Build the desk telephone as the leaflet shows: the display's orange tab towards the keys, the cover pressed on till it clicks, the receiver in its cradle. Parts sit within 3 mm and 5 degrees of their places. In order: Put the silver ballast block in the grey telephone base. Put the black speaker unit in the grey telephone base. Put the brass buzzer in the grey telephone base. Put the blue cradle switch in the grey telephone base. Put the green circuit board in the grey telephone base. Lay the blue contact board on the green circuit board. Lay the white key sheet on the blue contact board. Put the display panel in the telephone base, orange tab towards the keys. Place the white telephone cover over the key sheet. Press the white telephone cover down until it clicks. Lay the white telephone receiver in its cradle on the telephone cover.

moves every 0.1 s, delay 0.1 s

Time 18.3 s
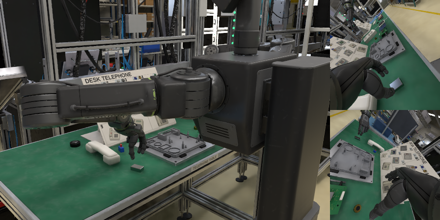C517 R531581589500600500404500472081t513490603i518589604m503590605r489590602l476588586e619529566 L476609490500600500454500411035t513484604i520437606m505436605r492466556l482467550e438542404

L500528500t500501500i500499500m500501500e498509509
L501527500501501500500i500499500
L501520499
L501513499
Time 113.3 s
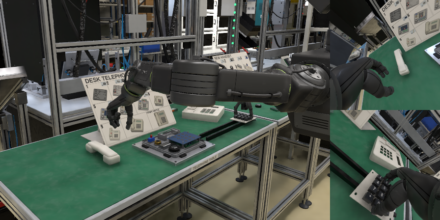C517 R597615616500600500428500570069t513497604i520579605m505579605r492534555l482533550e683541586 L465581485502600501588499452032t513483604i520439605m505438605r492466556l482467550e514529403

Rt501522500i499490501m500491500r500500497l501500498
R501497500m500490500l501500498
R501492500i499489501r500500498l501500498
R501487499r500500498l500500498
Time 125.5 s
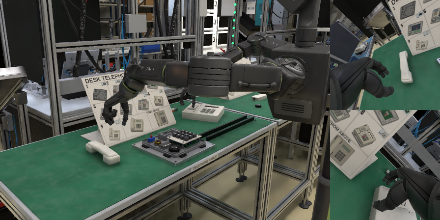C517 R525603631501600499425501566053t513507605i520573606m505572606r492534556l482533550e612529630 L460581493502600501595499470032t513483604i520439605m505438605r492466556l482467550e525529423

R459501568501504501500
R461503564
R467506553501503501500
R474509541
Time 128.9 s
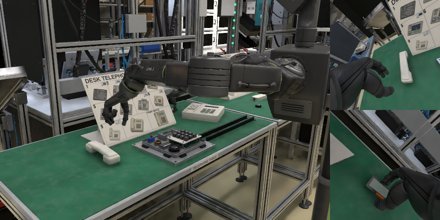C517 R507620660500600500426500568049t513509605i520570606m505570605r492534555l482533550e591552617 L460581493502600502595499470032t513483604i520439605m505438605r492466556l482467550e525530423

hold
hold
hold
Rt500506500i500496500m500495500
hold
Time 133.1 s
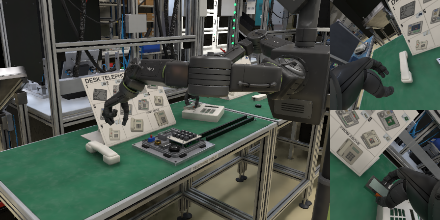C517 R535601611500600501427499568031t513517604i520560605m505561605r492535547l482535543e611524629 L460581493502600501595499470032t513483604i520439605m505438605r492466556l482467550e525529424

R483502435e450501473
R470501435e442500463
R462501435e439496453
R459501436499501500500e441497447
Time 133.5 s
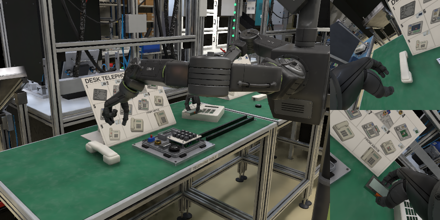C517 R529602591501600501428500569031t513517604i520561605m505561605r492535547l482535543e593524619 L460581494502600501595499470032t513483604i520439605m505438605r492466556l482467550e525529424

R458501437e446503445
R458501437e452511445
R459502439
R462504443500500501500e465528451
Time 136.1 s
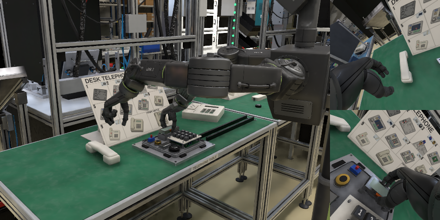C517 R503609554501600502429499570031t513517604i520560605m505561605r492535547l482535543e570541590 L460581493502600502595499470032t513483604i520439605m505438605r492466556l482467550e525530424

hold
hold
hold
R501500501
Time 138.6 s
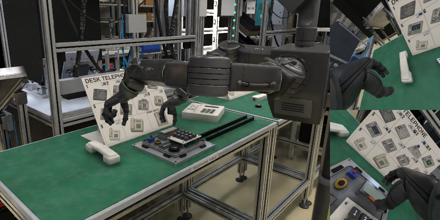C517 R503601554501600502429499570046t513510605i520569606m505568606r492534555l482533550e570535590 L460581493502600502595499470032t513483604i520439605m505438605r492466556l482467550e525529424

R504500507
R508499518500498500500e507494514
R513499532500496500500e514490526
R518500548500494500500e524488540
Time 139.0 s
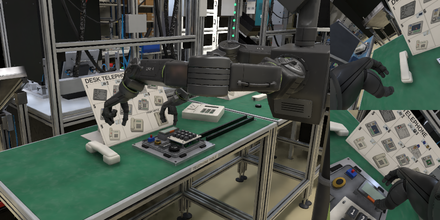C517 R505602557501600503427499569046t513510605i520569606m505568606r492534555l482533550e572533595 L460581493502600502595499470032t513483604i520439605m505438605r492466556l482467550e525529424

R523500562499493500500e533490550
R526501571499492500500e542490555
R528500575499491500500
R529501576499491500500
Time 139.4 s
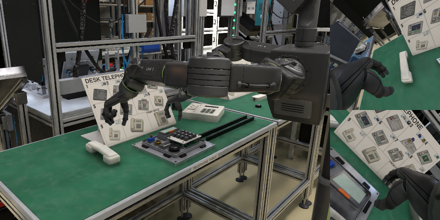C517 R511602577500600502422499563046t513510605i520569606m505568606r492534555l482533550e585530612 L460581494502600502595499470032t513483604i520439605m505438605r492466556l482467550e525529424

R529500576499491500500e556496547
R529500577500491500500e557497541
R529500577500491500500e557498535
R530501578500491500500e557500530
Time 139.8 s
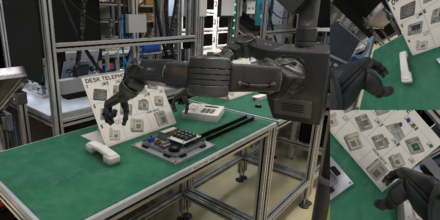C517 R520602602500600501416499554046t513510605i520569606m505568606r492534555l482533550e603529626 L460581493502600502595499470032t513483604i520439605m505438605r492466556l482467550e525529423

R529501578499491500500e553501524
R529501577499491500500e549503519
R529500577499491500500e545506515
R527500573500492500500
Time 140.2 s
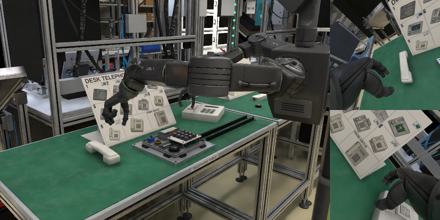C517 R528603624500600500411500546046t513510605i520569606m505568606r492534555l482533550e616529632 L460581493502600502595499470032t513483604i520439605m505438605r492466556l482467550e525529423

R525500566500493501500
R520500552500494501500
R514500537
R508499522501497500500
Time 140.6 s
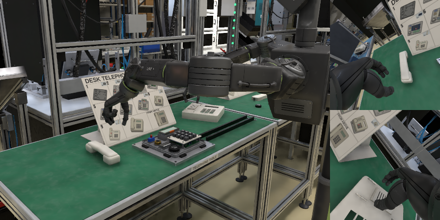C517 R536603647500600499407500538046t513510605i520569606m505568606r492534555l482533550e629532636 L460581494502600501595499470032t513483604i520439605m505438605r492466556l482467550e525529423

hold
hold
R502499500
hold
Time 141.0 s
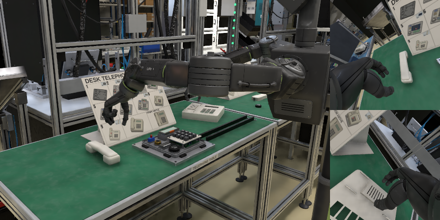C517 R538603651500600500407500536046t513510605i520569606m505568606r492534555l482533550e630532636 L460581494502600501595499470032t513483604i520439605m505438605r492466556l482467550e525529424

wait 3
R500500499
R500500498
hold
hold
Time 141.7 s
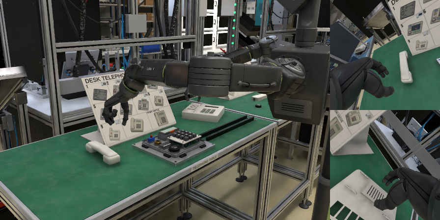C517 R538603651500600500407500536046t513510605i520569606m505568606r492534555l482533550e630532636 L460581494502600501595499470032t513483604i520439605m505438605r492466556l482467550e525529424

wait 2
Rt500498500i499503500m500496498
Rt499492501i497510501m499482490
Rt500485500i495516500m499471474
Rt500483498i495516498m500474466
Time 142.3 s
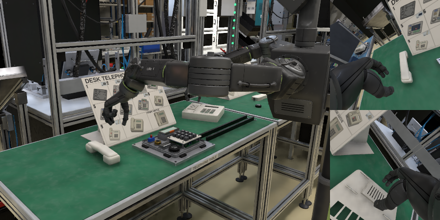C517 R538603651500600500407500536049t512505605i518575606m505557600r492534555l482533550e630532636 L460581494502600501595499470032t513483604i520439605m505438605r492466556l482467550e525529424

Rt500487498i495510497m501486468
Rm501498484
Rm500498494
Rm500500497
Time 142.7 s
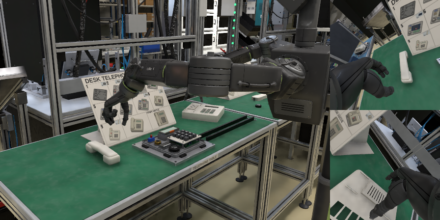C517 R538603651500600500407500536059t512490603i513585605m505537565r492534555l482533550e630532636 L460581494502600501595499470032t513483604i520439605m505438605r492466556l482467550e525529424

hold
Rt500504501i500499500
Rt500509500i500494498
R501500499t500513496i500489491
R501501499t500514489i500491490
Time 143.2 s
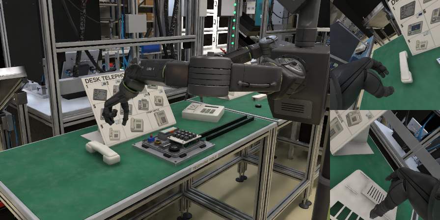C517 R538603651500600500407500536050t512496604i513580606m505537563r492534555l482533550e630532636 L460581494502600501595499470032t513483604i520439605m505438605r492466556l482467550e525529424

R501503500t500511489i500493490
R502504500t500507498i500496500m500500499r500500499
R502504500t500500497i500499497m500499500r500500501e499509501
R502504500t500502498i500500499
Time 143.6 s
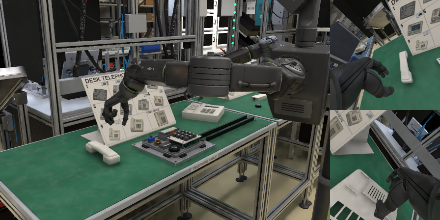C517 R538604651500600500407500536032t512509595i513570597m505537562r492534555l482533550e630533636 L460581494502600501595499470032t513483604i520439605m505438605r492466556l482467550e525529424

R502505500t500507497i501493498m500500499r500500499l500500499
R501505500t500500498i500499497m500501500r499500500l500500501
R501505500t500501499i500498499l500500501
R501504500t500496499i499505499m500500501r500500501l500500501
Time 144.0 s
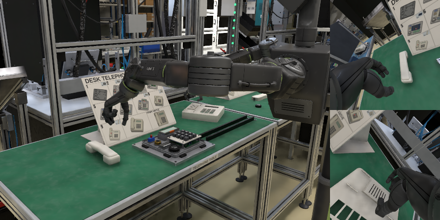C517 R538606651500600500407500536028t513512592i513567593m505537562r491534555l482533550e630535636 L460581494502600501595499470032t513483604i520439605m505438605r492466556l482467550e525529424

R501504500t500501500i500499500
R502504500t500507499i501493498m500500498r500500498l500500498
R502505500t501512498i502488497m500500497l501500498
R502508500t500498499i500502499m500499500r500499500l501500500
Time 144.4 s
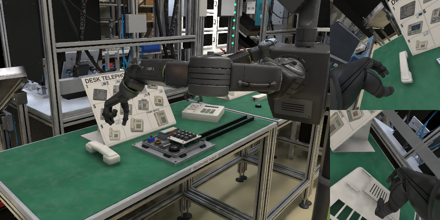C517 R538607651500600500407500536024t513514592i513564592m505537561r491534555l482533549e629536636 L460581494502600501595499470032t513483604i520439605m505438605r492466556l482467550e525529424

R501513500t500493500i499507500m500500502r500500501l500500501
R501517500m500500502
R501519499
R501516499
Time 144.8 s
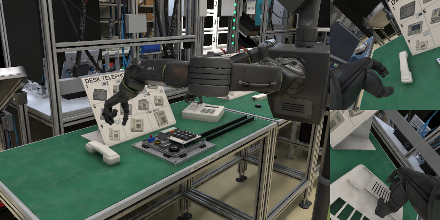C517 R538611651500600500407500536029t513511591i513568591m505537562r491534555l482533550e629537636 L460581494502600501595499470032t513483604i520439605m505438605r492466556l482467550e525529424

R501511500
hold
hold
Rt499500500
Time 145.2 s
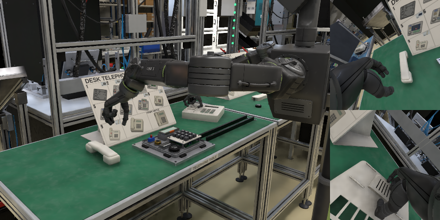C517 R538615651500600500407500536031t513509591i513569591m505537562r491534555l482533550e627539636 L460581493502600502595499470032t513483604i520439605m505438605r492466556l482467550e525529424

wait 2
Rt500503499i500496500
Rt501504499i501495500
hold
Rt501505500i501495500
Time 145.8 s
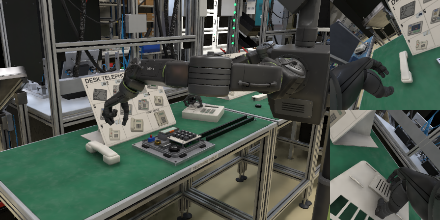C517 R538615651500600500407500536027t513512590i513566591m505537562r491534555l482533550e627539636 L460581494502600501595499470032t513483604i520439605m505438605r492466556l482467550e525529424

Ri500495500
Rt500499500
Rt500502500
Rt500508498i501491497m500500498r500500498l500501498
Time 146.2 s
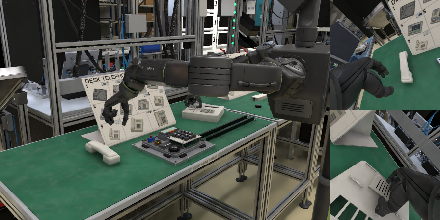C517 R538615651500600500407500536024t513513590i513563591m505537562r491534555l482533550e627539636 L460581493502600502595499470032t513483604i520439605m505438605r492466556l482467550e525529424

Rt501515496i502487495m500500497l501500498
R501499499t501515496i502486495r500500497l501500498
R501496499t501516496i502485495m500500497l501501498
R501489499m500500497r500500498l501500498
R501481499r500500498l500500498
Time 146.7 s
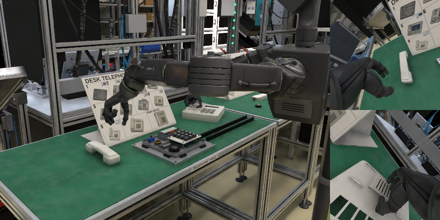C517 R538615651500600500407500536022t513515591i514563591m505537559r492534553l482533547e628539636 L460581494502600501595499470032t513483604i520439605m505438605r492466556l482467550e525529424

R501475499i503485494m500500497r500500498l500500498
R501473499e504488500
R501476499t502516495m500500498r500500498l500501498e501489500
R501482500m500500498r500501498e500492500
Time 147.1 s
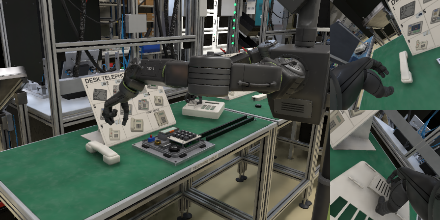C517 R538608651500600500407500536022t513515591i514562591m505537555r492534550l482534545e630536636 L460581494502600501595499470032t513483604i520439605m505438605r492466556l482467550e525529423

R501489500e499496500
Re498499500
Rm500501499r500501499l500501499
hold
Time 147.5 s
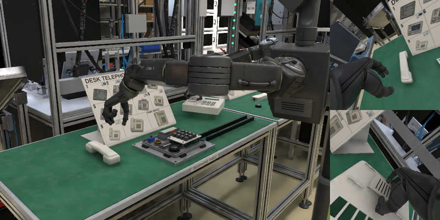C517 R538605651500600500407500536022t513515591i515562591m505537554r492535549l482534544e630535636 L460581494502600501595499470032t513483604i520439605m505438605r492466556l482467550e525529424

hold
R501499497
R501498493499499500500r500501499
R500497485500497500500
R498496475500494500500
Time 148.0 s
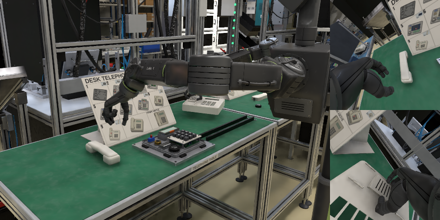C517 R538604650500600500407500535023t513515591i515562591m505538553r492536547l482535543e630534636 L460581494502600501595499470032t513483604i520439605m505438605r492466556l482467550e525529424

R497494463500491500500
R495493451499488500500e493493498
R494491441499486500500
R494490433500484499500
